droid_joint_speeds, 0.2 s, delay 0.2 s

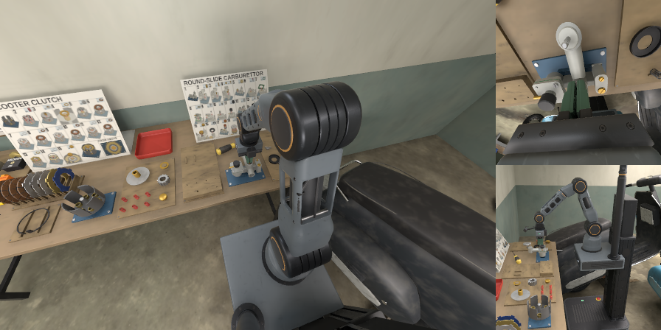R joints -2 14 120 0 46 3, 439 12 95, 0 1 -100, -2 -100 -1, 2. Torso joints 459. Base. Head -17 54. Camera 10 145 650, 57 -17 -80, -29 -96 0

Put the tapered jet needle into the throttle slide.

[-0.02, 0.03, -0.04, -0.04, 0.07, 0.05, 0.82, 0.000, 0.000, 0.000, 0.00, 0.00, 0.00]
